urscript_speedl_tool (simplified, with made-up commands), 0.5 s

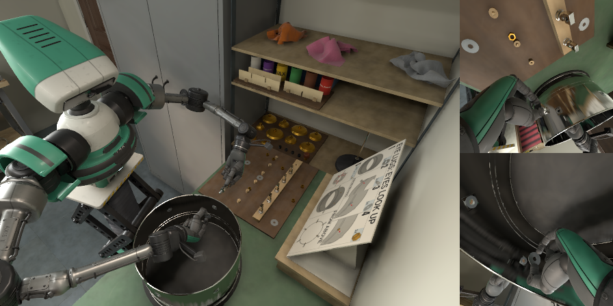R -76 718 478, 44 1 90, 0 100 -1, 12, tips 17 28 107, 18 64 108, 6 45 63, -10 43 56, -22 42 51. L -8 710 603, -48 2 -88, -3 -100 0, 0, tips 16 -39 124, 16 -54 125, 6 -45 63, -10 -43 56, -22 -42 51. Base. Camera 833, 0 68 73, 100 0 0

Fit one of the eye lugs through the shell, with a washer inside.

right: speedl(in_tool([0.000, 0.000, 0.000, 0.00, 0.00, 0.00]), a=5)
right: rq_move(255)
right: set_thumb([0.000, 0.000, 0.000])
right: set_index([0.000, 0.000, 0.000])
right: set_middle([0.000, 0.000, 0.000])
right: set_ring([0.000, 0.000, 0.000])
right: set_little([0.000, 0.000, 0.000])
left: speedl(in_tool([0.000, -0.018, 0.052, -0.02, 0.04, -0.04]), a=5)
left: rq_move(255)
left: set_thumb([0.000, 0.000, 0.000])
left: set_index([0.000, 0.000, 0.000])
left: set_middle([0.000, 0.000, 0.000])
left: set_ring([0.000, 0.000, 0.000])
left: set_little([0.000, 0.000, 0.000])
set_base([0.000, 0.000, 0.000])
